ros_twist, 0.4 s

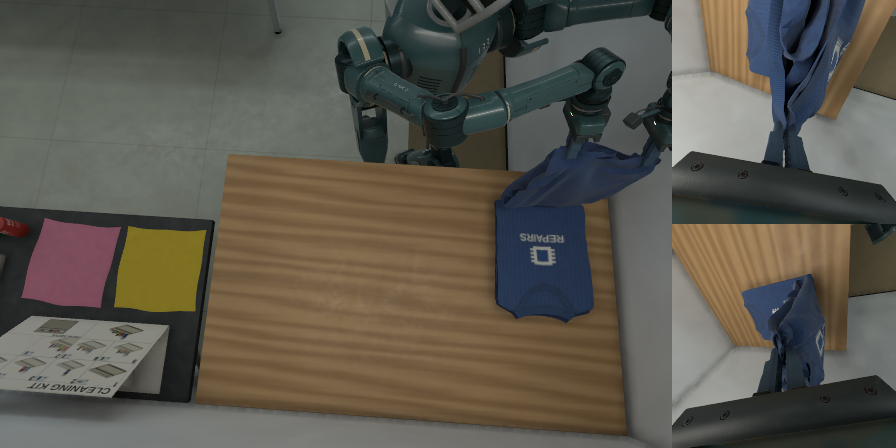R 418 161 1150, 46 2 -89, -82 40 -42, 7. L 491 332 1132, 46 2 -89, -82 39 -42, 5. Base. Camera 585 -459 2018, -21 6 -98, 33 94 -1

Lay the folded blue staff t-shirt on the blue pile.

right_twist: {linear: {x: -0.002, y: 0.001, z: -0.025}, angular: {x: 0.00, y: 0.00, z: 0.00}}
right_gripper: {position: 0.005}
left_twist: {linear: {x: 0.000, y: 0.000, z: -0.024}, angular: {x: 0.00, y: 0.00, z: 0.00}}
left_gripper: {position: 0.000}
cmd_vel: {linear: {x: 0.000, y: 0.000}, angular: {z: 0.000}}
